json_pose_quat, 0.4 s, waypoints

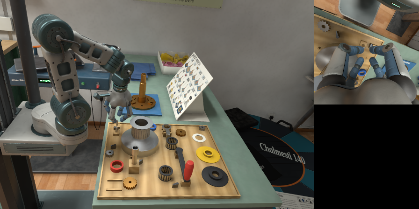R 330 52 951, -7 16 -98, 39 91 12, 30, tips 0 -24 157, 25 0 157, 0 25 157, -25 0 157. Base. Camera 374 -851 1550, 13 86 -50, 99 -9 10
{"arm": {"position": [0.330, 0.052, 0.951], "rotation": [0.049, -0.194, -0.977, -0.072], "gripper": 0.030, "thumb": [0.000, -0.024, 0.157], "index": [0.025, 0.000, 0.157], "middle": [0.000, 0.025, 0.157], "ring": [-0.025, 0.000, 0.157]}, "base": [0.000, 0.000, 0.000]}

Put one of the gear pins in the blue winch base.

{"arm": {"position": [0.330, 0.052, 0.950], "rotation": [0.049, -0.194, -0.977, -0.071], "gripper": 0.004, "thumb": [0.000, -0.016, 0.154], "index": [0.012, 0.000, 0.152], "middle": [0.000, 0.012, 0.152], "ring": [-0.012, 0.000, 0.152]}}
